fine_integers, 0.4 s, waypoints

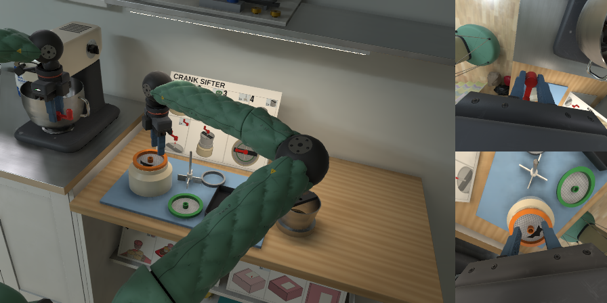R 763 -231 159, 0 0 -100, -85 -53 0, 42. L 735 62 255, 0 0 -100, 97 -25 0, 23. Camera -309 -424 872, 84 -2 -55, 4 -100 9
76316,-23122,15894,-27422,15298,23,4195,73490,6165,25452,24830,19232,8,2310

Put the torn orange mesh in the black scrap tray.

75709,-20878,15057,-27358,15323,-27,4195,73497,6077,25553,24823,19238,24,0
